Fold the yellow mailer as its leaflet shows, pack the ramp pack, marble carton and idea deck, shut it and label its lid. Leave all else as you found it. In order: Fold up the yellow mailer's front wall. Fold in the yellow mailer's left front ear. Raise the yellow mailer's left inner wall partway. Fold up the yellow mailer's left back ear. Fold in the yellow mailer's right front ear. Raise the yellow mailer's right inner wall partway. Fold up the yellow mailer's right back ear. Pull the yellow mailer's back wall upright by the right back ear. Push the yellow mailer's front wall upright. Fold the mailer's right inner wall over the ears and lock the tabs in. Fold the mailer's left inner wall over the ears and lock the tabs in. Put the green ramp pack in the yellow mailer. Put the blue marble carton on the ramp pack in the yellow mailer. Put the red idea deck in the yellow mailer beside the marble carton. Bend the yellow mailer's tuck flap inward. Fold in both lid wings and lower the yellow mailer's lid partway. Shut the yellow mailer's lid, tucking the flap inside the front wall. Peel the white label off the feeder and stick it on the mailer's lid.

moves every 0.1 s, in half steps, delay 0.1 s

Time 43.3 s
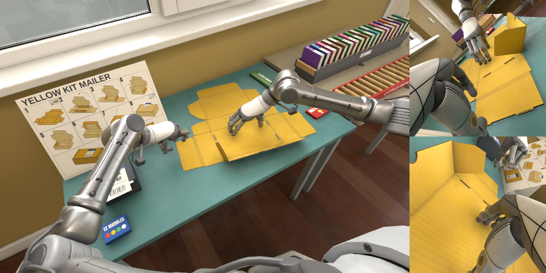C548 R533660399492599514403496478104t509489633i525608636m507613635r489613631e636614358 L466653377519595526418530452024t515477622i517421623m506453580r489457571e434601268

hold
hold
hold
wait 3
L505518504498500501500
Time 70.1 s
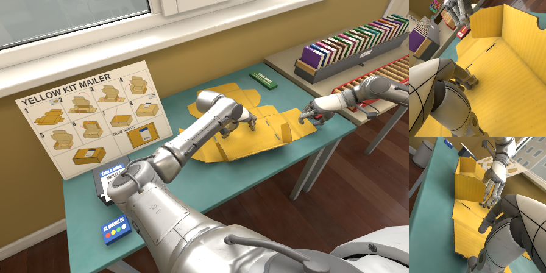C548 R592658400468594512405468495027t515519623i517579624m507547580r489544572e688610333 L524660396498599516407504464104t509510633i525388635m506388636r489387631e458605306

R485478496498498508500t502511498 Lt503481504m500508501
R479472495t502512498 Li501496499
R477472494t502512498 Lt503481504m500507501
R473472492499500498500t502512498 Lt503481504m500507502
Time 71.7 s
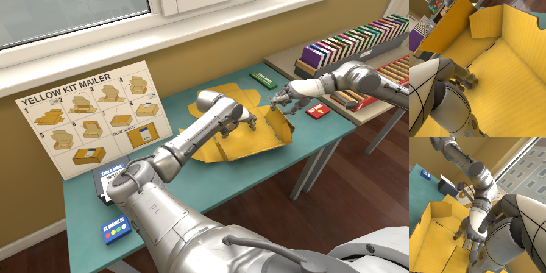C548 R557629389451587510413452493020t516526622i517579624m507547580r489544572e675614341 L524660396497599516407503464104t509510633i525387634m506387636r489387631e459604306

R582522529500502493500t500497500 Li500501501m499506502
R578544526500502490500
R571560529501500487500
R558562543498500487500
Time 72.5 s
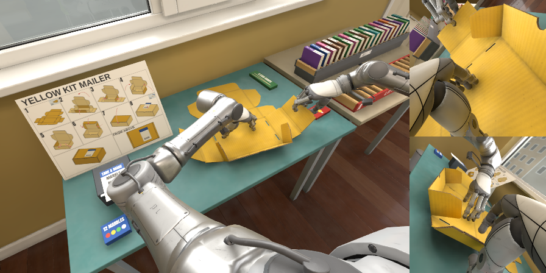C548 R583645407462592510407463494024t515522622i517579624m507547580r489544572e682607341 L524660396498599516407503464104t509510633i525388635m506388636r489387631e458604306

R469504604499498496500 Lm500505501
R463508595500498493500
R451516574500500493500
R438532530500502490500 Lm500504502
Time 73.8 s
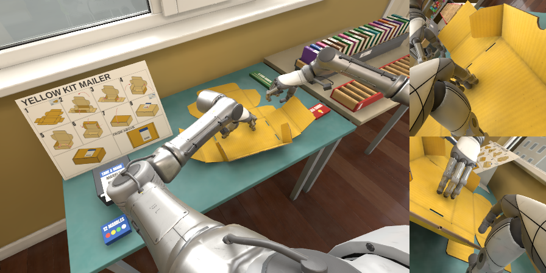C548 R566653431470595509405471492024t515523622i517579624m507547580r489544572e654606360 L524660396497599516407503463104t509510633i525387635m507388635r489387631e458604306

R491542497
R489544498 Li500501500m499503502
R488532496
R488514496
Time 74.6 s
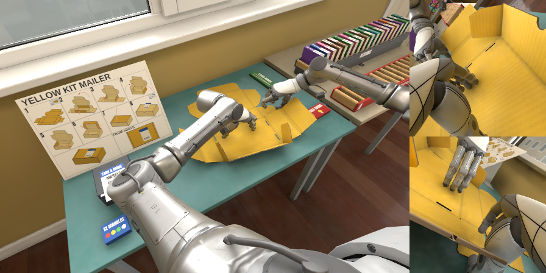C548 R563661429471595509404471492026t515521622i517579624m507547580r489544572e649609359 L524660396497599516407503464104t509510633i524389635m506388635r489387631e458604306

R484498494 Li500507502
R487488495t501506501 Li500509503m500502502
R488480496t501508501 Li500510503
R488472496499502498500t502511499 Lm500501502
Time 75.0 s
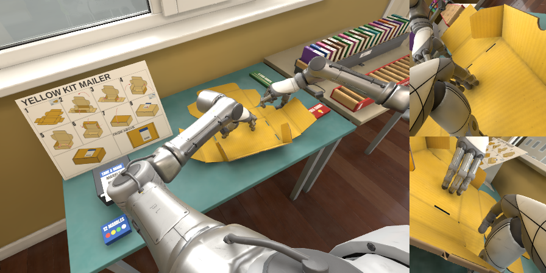C548 R561659429471595509404472492032t514515624i517579624m507547580r489544572e649609359 L525660396498599515407504464104t509511633i524391636m506389636r489387631e458604306

R482470495t502513498
R479472495500500500500t503514498 Lt502486503m500500501
R477472494500500500500t503516497
R473474492499500498500t503518497e496486512 Lt502487504m500499501
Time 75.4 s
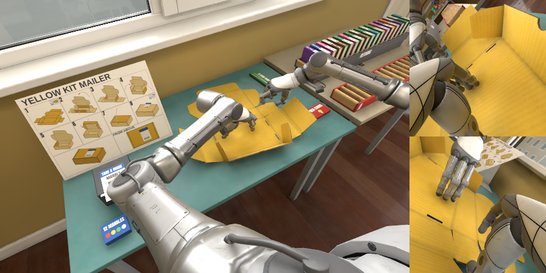C548 R560654429473596509404473493033t514514624i517579624m507547580r489544572e650607360 L525660396498599516407504464104t509511633i524392636m506389636r489387631e458605306

R470478491t503519496 Lt502488503
R468484488t504520496 Lt502489503m500498501
R462490487498498508500t504520497 Lm500498500
R455498484498498518500t503518498 Li501508502m500497500
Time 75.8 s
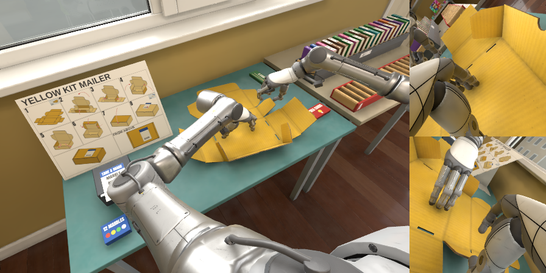C548 R556647428474596510403475493024t515523620i517579624m507547580r489544572e650604362 L525660396498599516407504464104t509511633i524393636m506389636r489387631e458605306

R450506481498498526500
R452510482498498526500t500500503 Lm500497500
R451502485499498523500t499495503 Li501508501m500497500
R454500486498498518500t499493503 Li501507501
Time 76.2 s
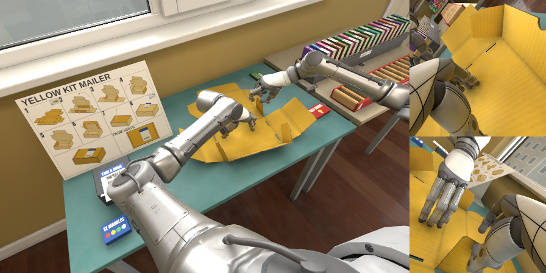C548 R546647424459591508409460491011t518536620i517579624m507547580r489544572e646609360 L524660396498599515407504463104t509510633i524392636m507388636r489387631e458605306

R454506486500498514500t498492503
R457514486501500509500t499492502
R460524488t499493501 Lt501491502i501509502
R463532489t499494500
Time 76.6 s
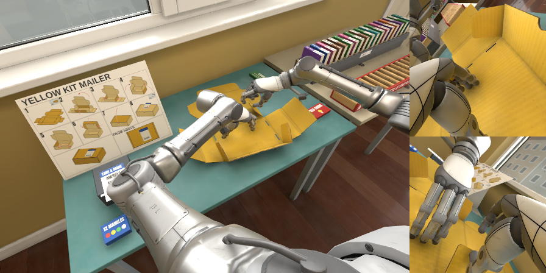C548 R536648421452587507413452491021t516526623i517579624m507547580r489544572e641613358 L524660396498599515407504463104t509510633i525391636m507388636r489387631e458605306

R471534493 Li500510502
R478534493t500497500 Li500511502m499498499
R494510499501500497500
R513480505500502490500 Lm500500499
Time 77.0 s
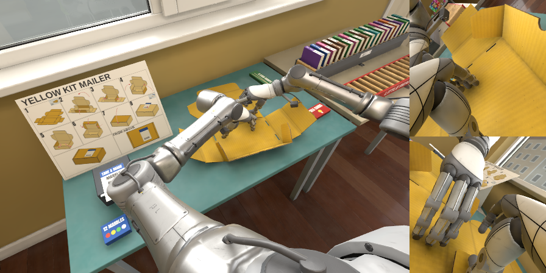C548 R531655419452587507413452491026t515521623i517579624m507547580r489544572e635615357 L525660396498599515407504463104t509511633i524392636m506386635r489387631e458605306

R531462513500502483500t500501500 Lt501491502m501501500
R541464513500502476500 L495532493
R545478516500502471500 L496512483499500503500m500501500
R546490517500500468500t500501500 L497484471501500502500t501491502
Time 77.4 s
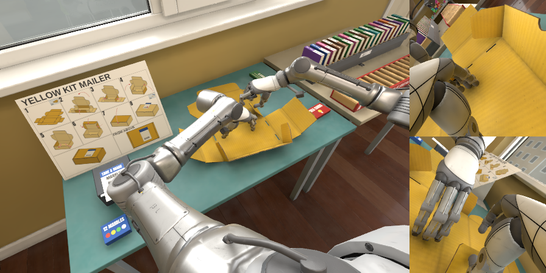C548 R538648422464593509407465492025t515522623i517579624m507547580r489544572e640610360 L525660396498599515407504464104t509511632i524392636m507386635r489387631e458604306

R539498515496494469500 L504478456506500501500t501493502
R530498509491486472500 L512490446512500504500t500500501i501501501m500500501
R521500505488482475500 L513516452t499505499i500489498
R514502507489480476500 L506530474t499506498i500488497
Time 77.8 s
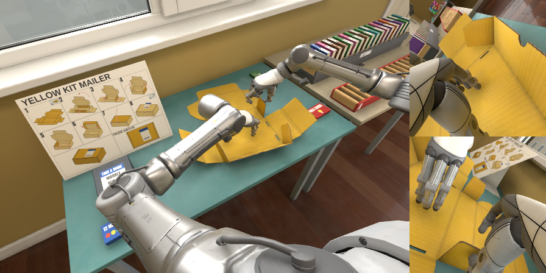C548 R547649425484599503402485487025t515522623i517579624m507547580r489544572e640602366 L526658387496598520407504464096t509505634i525399638m506387635r489387631e454607300

R514504510487478477500 L502526492500500500500t499504499i500491498
R514506510487478477500 Li501495499
R508504504490484482500 Lt500502499i501497499
L497518495t500502499
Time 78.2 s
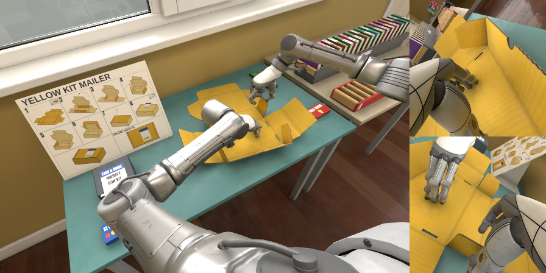C548 R550650427500600493404498473024t515522623i517579624m507547580r489544572e629593372 L527660386495598521407503464104t509509633i524388635m506387636r489387631e454609298

hold
Li501497499m500501500
R500500500
hold
Rt500503500i500497500 Lm500501500
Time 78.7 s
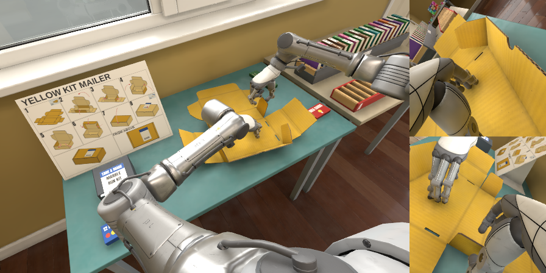C548 R551650427502600492404500471024t515522623i517579624m507547580r489544572e626591373 L527660386495598521407503464104t509510633i524388635m506387635r489387631e454609298

Rt501505500i501495500
Rt501505500i501495500 Li502497499
Rt501505500i501495500 Lt500500499
Rt501505500i500495500 Lt500499500m501502500
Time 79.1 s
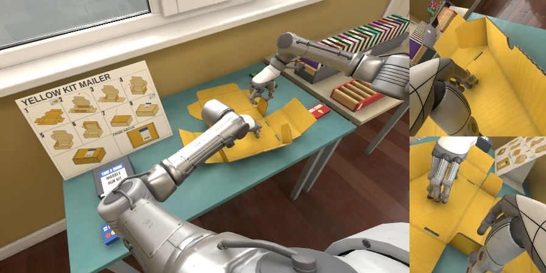C548 R551650427502600492404500471018t516527623i518574624m507547580r489544572e625591373 L527660386495598521407503464104t509510633i524388635m506387635r489387631e454609298

Rt501505500i500495500 Lt500497501
R501500497t501505500i500495500 Lt501494502
Rt501505500i501495500 Lt501496501
Rt501505500i501495500 Li501499500
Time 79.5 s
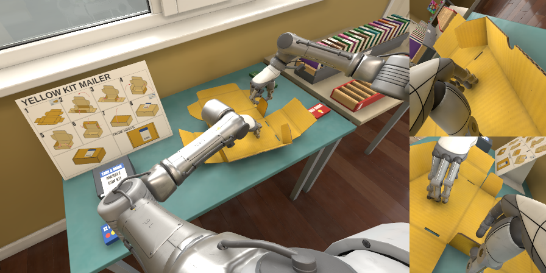C548 R551650427502600492404500471008t517534623i518568624m507547580r489544572e626591373 L527660386494598521407502464104t509509633i525386634m507387635r489387631e454609298

Rt501505500i501494500 Li501500500
Rt501506500i500495500
Rt501505500i500494500
Rt501505500i500494500 Lm500503501
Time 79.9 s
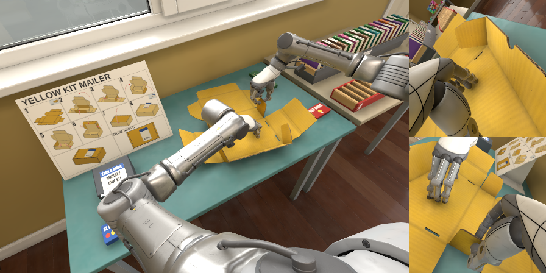C548 R551650427502600492404500471000t518540623i519562624m507547580r489544572e626591373 L527660386494598521407502464104t509510632i525386634m507387635r489387631e454609298

Rt501505500i501494500 Li501501501
Rt501508496i502492495m500500499r500500499
Rt502519491i504483488m500500497r500500497
Rt504528484i506475480m500500496r500500497
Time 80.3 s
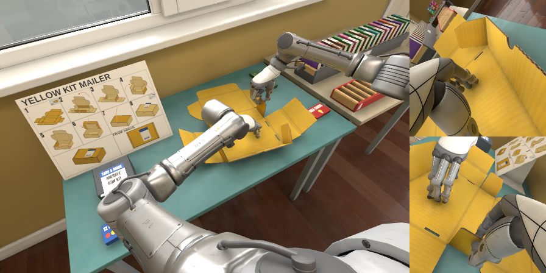C548 R551650427502600492404500472000t518543622i520558624m507547579r489544571e626591373 L527660386495598521407503464104t509510632i525387635m507387635r489387631e454609298

R499500498t504528484r500500497
Rt504528484i506474481m500500497r500500497
R499500496t503528484m500500497r500500497 Li500501501
Rt504528484m500500497r500500497
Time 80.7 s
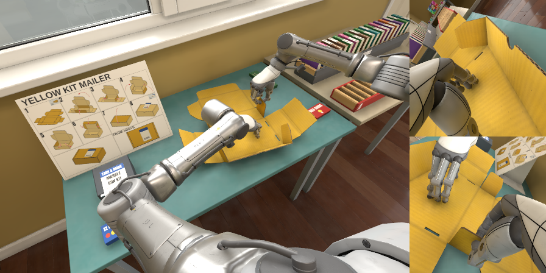C548 R551650427502600492404500472000t519544622i520557623m507547575r489544567e626591373 L527660386495598521407503464104t509510632i525387635m507387635r489387631e454609298

Rt504528484m500500497r500500497
R501502497t504528484m500500497r500501497
Rt504528484m500500497r500501497
R499502496t504528484m500500497
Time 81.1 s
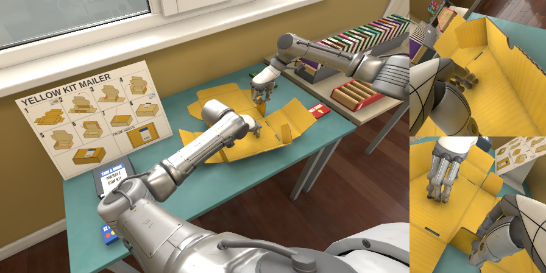C548 R551650427502600492404500472000t519544622i520557623m507547571r489545563e626591373 L527660386495598521407503464104t509510632i525387634m507387635r489387631e454609298

Rt504528484m500501498r500501498
R502502492503500501500t504528484m500501498 Li501503501m500503501
R507496478509500503500t504528484m500501499r499502499
R511490463518500505500t504528484e572520485
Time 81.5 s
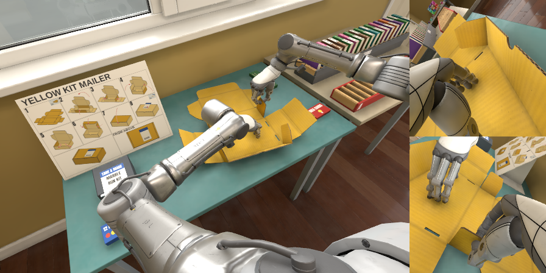C548 R551650426502600494404500472000t519544622i520557623m507548568r489546560e627592373 L527660386495598521407503464104t509510632i525387634m507387635r489387631e454609298

R513490455524498508500t504528484
R512494453526498509500t504528484 Li500504501
R511500452526498509500t504529484 Li499505501
R511506449526500509500t504529484 Li498506501m499502500
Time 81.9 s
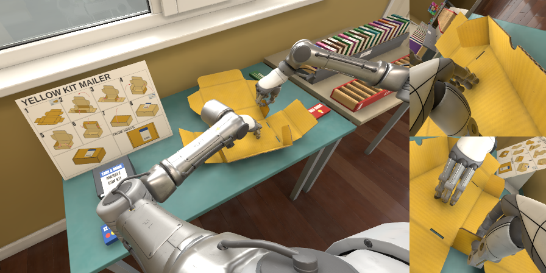C548 R553647419497599512404500472000t519544622i519557624m507548568r488547560e643596369 L527660385495598521407503465104t509510632i527387634m507388636r489387631e454609297

R511514449526500509500t504529484 Li498507502
R512522453524498508500t504529484 Li498509502m499501500
R511528459523498506500t504529484 Li498511503
R507532464522498507500t504529484i506475481 Li498512503m500499500
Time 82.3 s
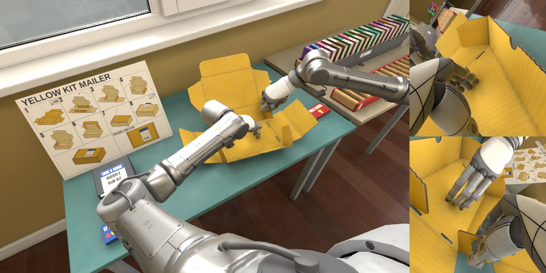C548 R555648411491595531404500472000t519544622i519557623m507548568r488547560e656603361 L527660385496598521406503465104t509511632i525388634m506389636r489387631e454608298

R506536469522498507500t504529485i506474481 Li498513503m501498500
R506536477518498505500t504529484 Li499513503
R504526485511500502500t504529484i506475482
Rt504529484
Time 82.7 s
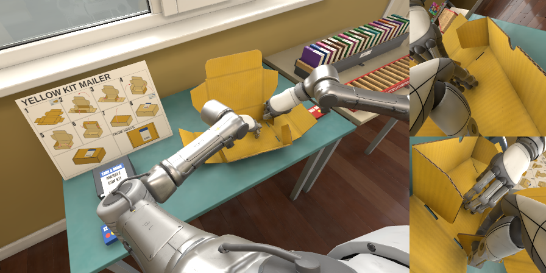C548 R557652406487588545404500472000t518543622i520557623m507548568r488547560e662610353 L527660385496598521407504464104t509511632i522392636m507388636r489387631e454609297

Rt504529484 Li502510502
Rt504529484
Rt504529484 Li503509502
Rt504529484 Li503509502
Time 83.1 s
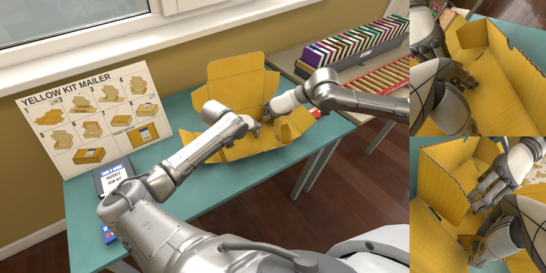C548 R556653406487588546404500472000t518543622i520557623m507548568r488547560e663611351 L527660386496598521407504464104t509511632i522393636m507388636r489387631e454609297

Rt504529484 Li503509502
Rt504529484
Rt504529483 L495516496t501491503i502506502m500501500r500502500
Rt504529483 L493494493499502503500t502489502i501504500m500505500r500505500
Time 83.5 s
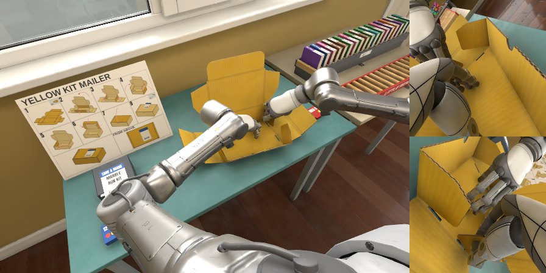C548 R556653406487588546404500472000t518543622i520557623m507548568r488547560e663611351 L527660386496598521407505464104t509511632i524393636m507388636r489387631e454609297

Rt504529483 L489468488501502504500t501491501i501502499
Rt504529484 L487444487503502505500m500504500r500505500
Rt504529484 L485432489505502504500t500497500i500501499m500504500r500505500
Rt504529484 L480436492505504504500t501495500i500504500m500505500r500505500
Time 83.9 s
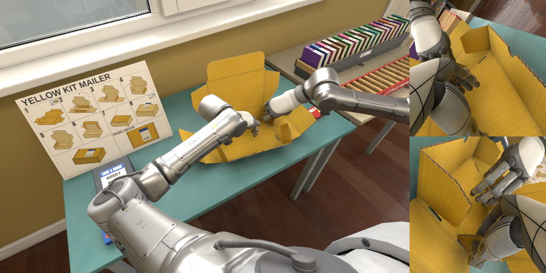C548 R556653406487588546404500472000t518543622i520557623m507548568r488547560e663611351 L524652384494597523406502465090t510501634i525396636m507393636r489394631e451606297

Rt504529483 L474440494507504503500t501495500i500504500m500505500r500505500
Rt504529483 L464444498508502504500t501496500i500504500m500505500r500505500
Rt504529483 L458448499508502504500t501496500i500504500m500505500r500505500
Rt504529483 L454456500511504505500t501496500i500504500m500505500r500505500
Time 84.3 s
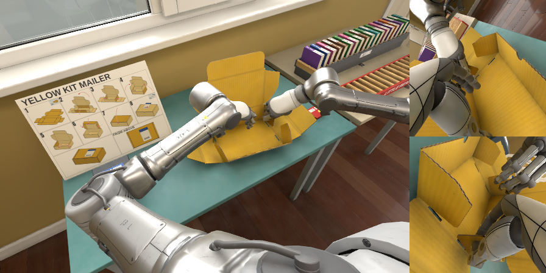C548 R556653406487588546404500472000t518543622i520557623m507548568r488547560e663611351 L519641383492596528406502467080t511495634i525401636m507399635r489400631e445599295

Rt504529483 L448468502513506505500t501496500i500504500m500505500r500505500
Rt504529484 L443490502516506506500t501496500i500504500m500505500r500505500
Rt504529484 L443510505517504508500t501496500i500504500m500505500r500505500
Rt504529483 L452528508520502508500t501496500i500504500m500505500r500505500
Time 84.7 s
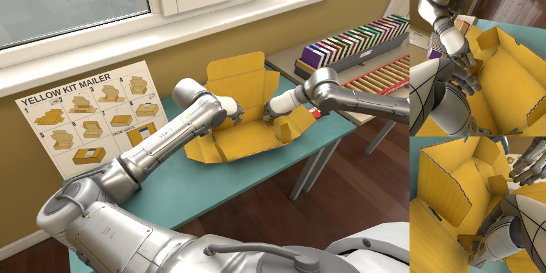C548 R556653406487588546404500472000t518543622i520557623m507548568r488547560e663611351 L507635384489592538404501471067t512490634i525407636m507406635r489407631e438594290

Rt504529483 L466540511519502506500t501496500i500504500m500505500r500505500
Rt504530483 L480548514519502506500t501496500i500505500m500505500r500505500
Rt504530483 L491550516519500506500t501496500i500505500m500505500r500505500
Rt504529483 L496552515518500505500t501496500i500505500m500505500r500505500
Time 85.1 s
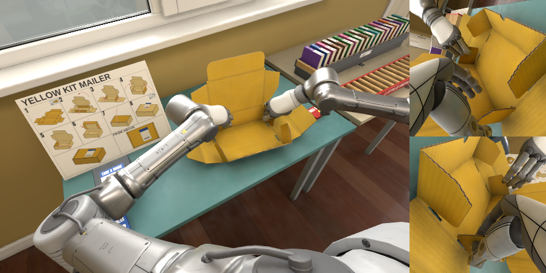C548 R556653406487588546404500472000t518543622i520557623m507548568r488547560e663611351 L500643387486585551404500472056t513485634i525413636m506413636r489413631e437598283

Rt504529483 L497550514518500505500t501496500i500505500m500505500r500505500
Rt504529483 L495546513519500506500i500505500m500505500r500505500
Rt504530484i506476483 L498538511521500505500t501497501i500505500m500505500r500505500
Rt504530484 L499522506515500504500t501497501i500506500m500505500r500505500
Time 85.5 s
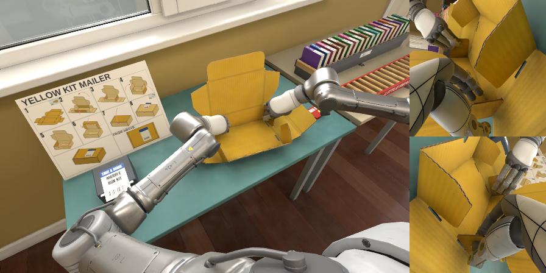C548 R556653406487588546404500472000t518543622i520557623m507548568r488547560e663611351 L499653391482577561404500472045t514480634i525419636m506419636r489420631e442607279

Rt504529483 Lt501496500i500506500m500505500r500505500
Rt504529483i506475482 L502500499t501495500i500506500m500505500r500505500
Rt504529483 Lt501494500i500506500m500505500r500505500
Rt504529483 Li500506500m500506500r500505500
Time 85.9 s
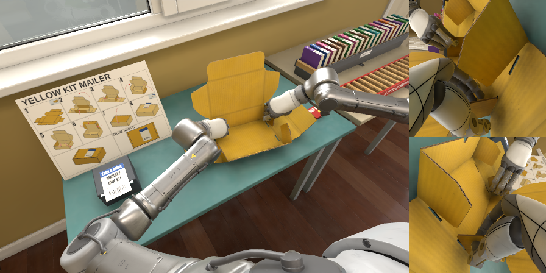C548 R556653406487588546404500472000t519544622i520557623m507548568r488547560e663611351 L499655392481574565404500472033t514475634i525427636m506426636r489426631e444611277

Rt504529483 Lt501495500i500506500m500506500r500505500
Rt504529483 Lt501495500i500506500m500506500r500505500
Rt504529483 Lt501495500i500506500m500506500r500505500
Rt504529483 L501500497t501495500i500506500m500506500r500505500
